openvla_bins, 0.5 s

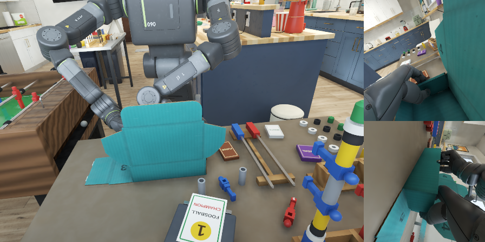R -147 115 644, 5 86 -51, 99 -12 -10, 2, tips 13 38 124, 23 54 125, 5 56 124, -10 43 56, -22 42 51. L 59 86 673, 29 92 24, -95 30 2, 5, tips 17 -38 124, 23 -57 124, 6 -57 124, -10 -44 57, -22 -41 51. Base. Camera 450, -5 -87 -48

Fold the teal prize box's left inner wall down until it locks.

128 128 128 128 128 128 42 128 123 129 128 134 129 129 132 129 128 127 132 128 126 134 128 128 128 128 128 128 0 128 128 128 128 128 128 128 128 128 128 128 128 128 128 128 128 128 128
